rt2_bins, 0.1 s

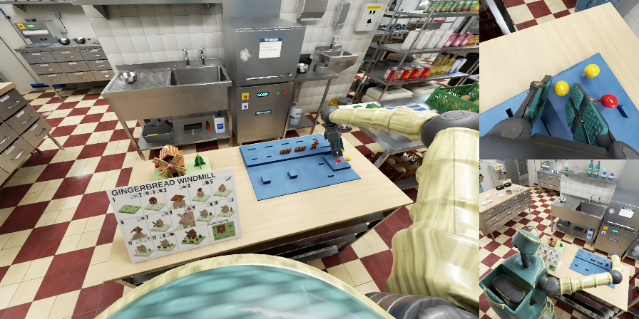R 774 -673 901, -34 -38 -86, -77 64 2, 36. Base. Head -8 45. Camera 131 -12 1565, 70 -10 -71, -14 -99 0

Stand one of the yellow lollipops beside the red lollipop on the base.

0 128 128 128 128 128 128 223 128 128 128 128 128
